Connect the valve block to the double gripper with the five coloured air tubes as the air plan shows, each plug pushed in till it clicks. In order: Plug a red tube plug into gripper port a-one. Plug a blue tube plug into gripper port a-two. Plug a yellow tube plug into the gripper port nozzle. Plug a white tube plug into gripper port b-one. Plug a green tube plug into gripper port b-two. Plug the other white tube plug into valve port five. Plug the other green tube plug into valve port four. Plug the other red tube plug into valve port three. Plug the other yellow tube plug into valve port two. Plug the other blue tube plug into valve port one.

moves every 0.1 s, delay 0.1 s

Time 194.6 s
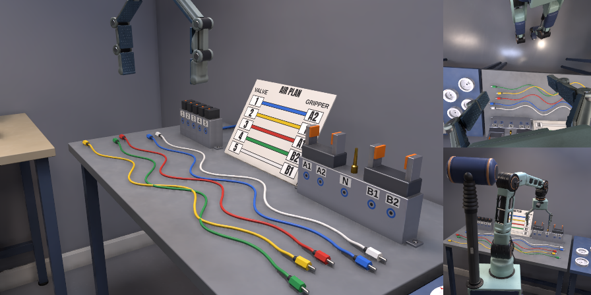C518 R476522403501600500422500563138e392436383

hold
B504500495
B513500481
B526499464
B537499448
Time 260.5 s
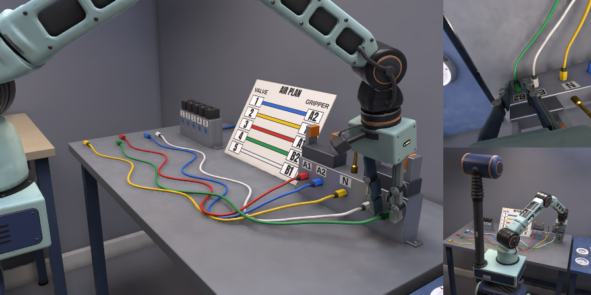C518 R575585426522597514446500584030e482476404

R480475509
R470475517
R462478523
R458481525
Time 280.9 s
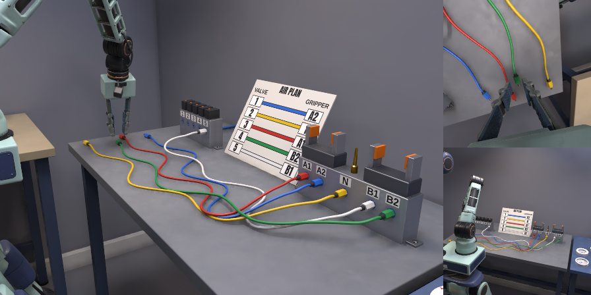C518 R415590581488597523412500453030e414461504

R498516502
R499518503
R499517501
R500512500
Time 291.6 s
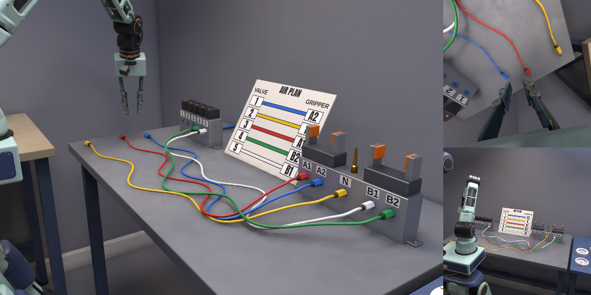C518 R422575596492597524405500470030e410461508

R481515504500484501500
R487523503500486501500
R494529502501489500500
R496525501501492500500
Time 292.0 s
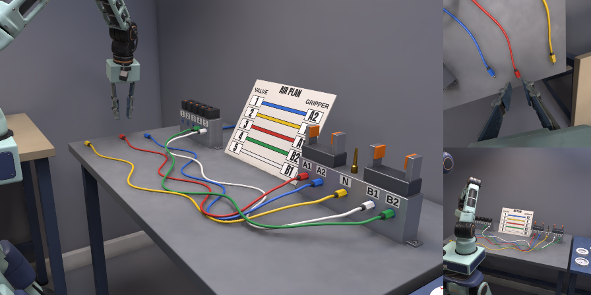C518 R415583598487597522414500449030e414467512

R499517500500496500500
R500508500500498500500
hold
hold
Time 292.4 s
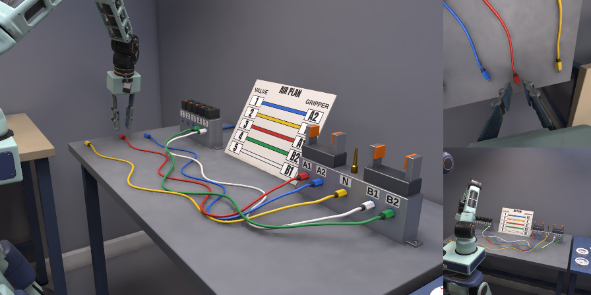C518 R414590598485597521417500444030e416470514

R500504500
R500510501
R499516502
R499518502
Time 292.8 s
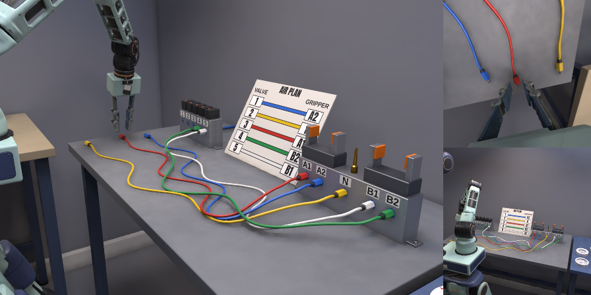C518 R414593599485597521417500444030e417472515

R500516501
R500512500
R500506501
hold
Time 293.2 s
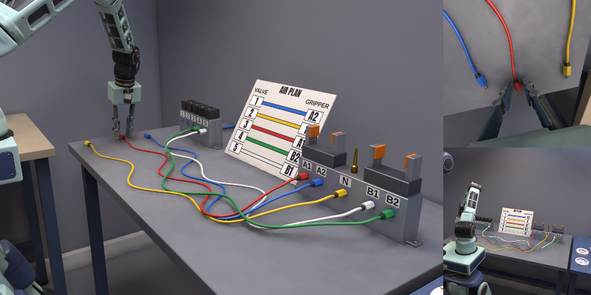C518 R414599599485597521417500444030e418475517

hold
R500501500500499500471
hold
hold
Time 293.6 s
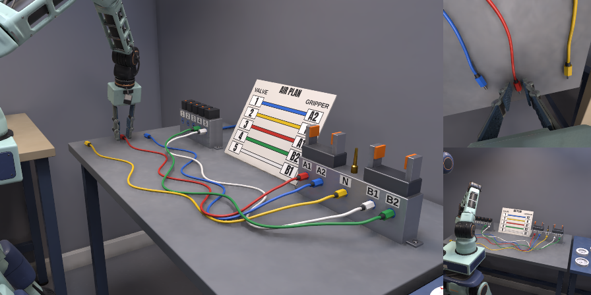C518 R414599599486597521418500443023e418475517

hold
hold
hold
hold
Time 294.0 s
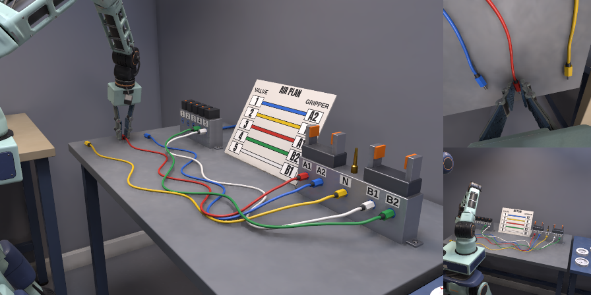C518 R414599599485597521418500443016e418475517

hold
R499494500
R500487500500501500500
R505476499500505500500
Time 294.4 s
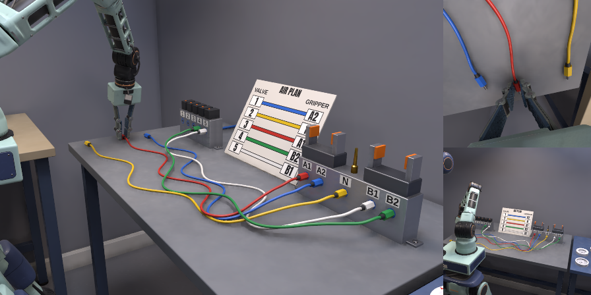C518 R414597599485597521418500443016e417473517

R511469498500509500500
R516467497500513500500
R520469496499517501500
R521472495499519501500
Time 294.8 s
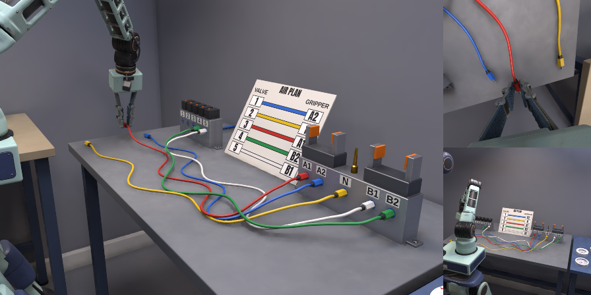C518 R419584598489596524410500457016e414465511

R522474495500519500500
R522478495500519499500
R522482495499519500500
R523488495499519500500
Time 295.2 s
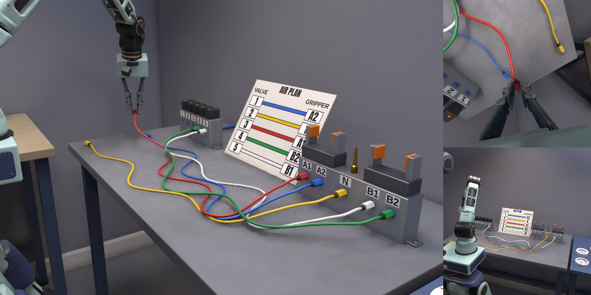C518 R428574595496596526401500484016e409459506

R524491495500519500500
R524494494500519499500
R524497493500519499500
R524499494500519500500
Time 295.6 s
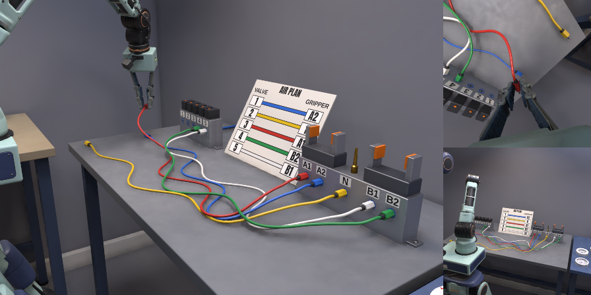C518 R439570593503597526401500513016e407457506

R525499493500519500500
R524500493500519499500
R523501494500519499500
R522504494499519500500
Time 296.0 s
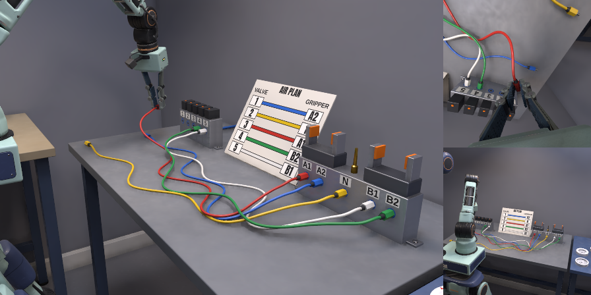C518 R449570590511596524409500541016e406457507

R520507494499518500500
R518511494500519499500
R515516494500519499500
R512520494500519499500
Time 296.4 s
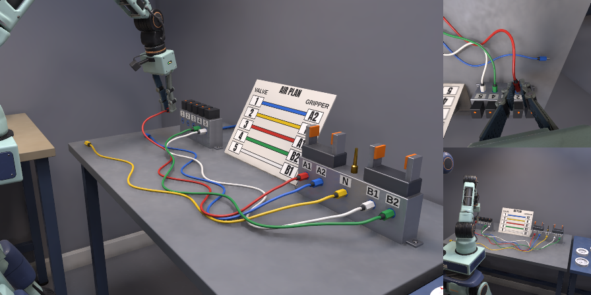C518 R457574587517597520424500565016e405460512

R511521495500518500500
R512522498500516500500
R514521501500514499500
R512516503500509499500
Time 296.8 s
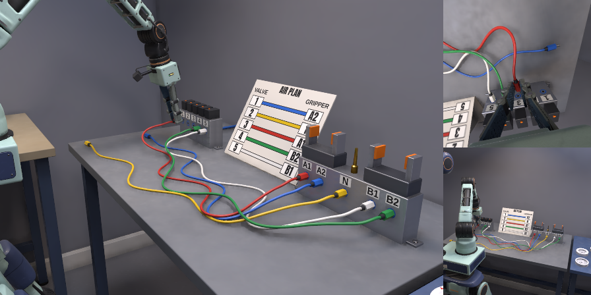C518 R463583586521597515444500583016e405466519

R509509504
R506504503
R502501501500500500500
hold
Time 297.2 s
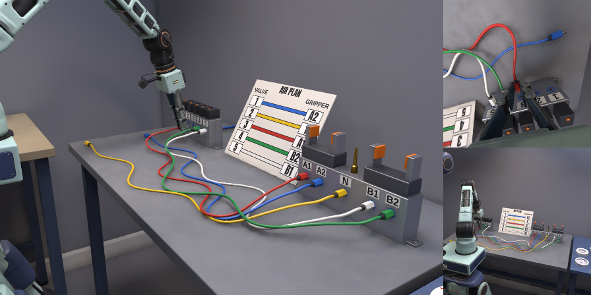C518 R466587587523596514448500586016e406469521

hold
R502500502
R504500503
R505500504500499501500
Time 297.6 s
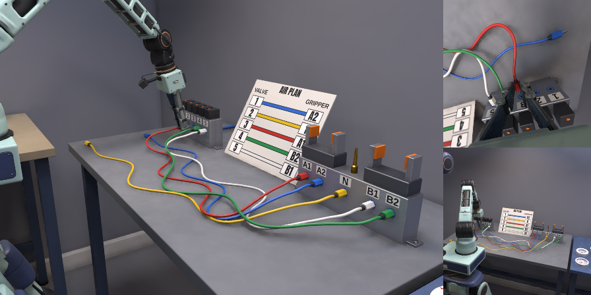C518 R467587587523596514448500586016e407470521

R505499504
R506499504
R507500504
hold
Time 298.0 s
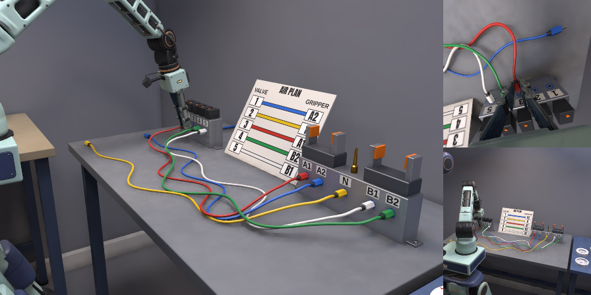C518 R469586589522597514448500585016e409472522

R503500501
R502500501
hold
R502500501
R505500503
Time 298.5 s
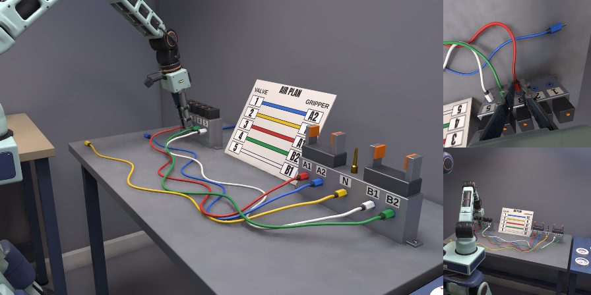C518 R470587589521597514448500585016e409472522

R508500505
R510500506
R510500506
R510500506
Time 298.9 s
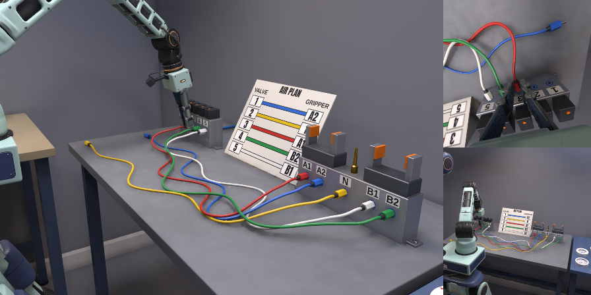C518 R471586590521597513448500585016e410474522

R510500506
R508500505
R507500504
R502500501
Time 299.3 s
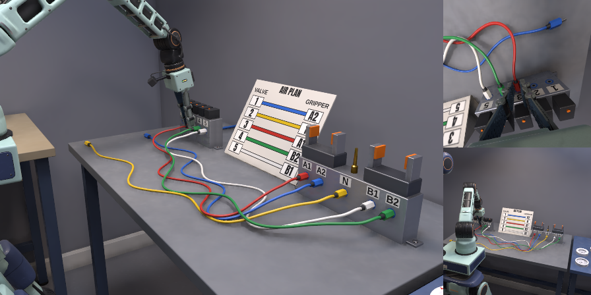C518 R472587591521597513448500585016e411475523

R497500497
R496500497
hold
hold
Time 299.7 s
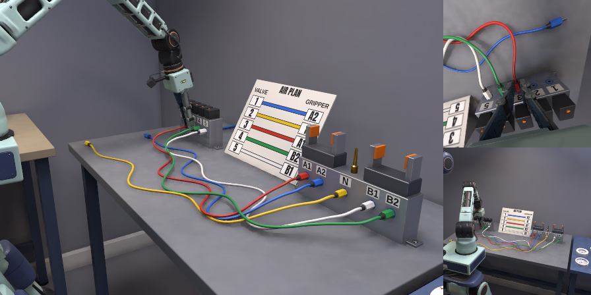C518 R472587591522596515448499585016e410473522

R500499499500500500500
hold
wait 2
R500500500
hold
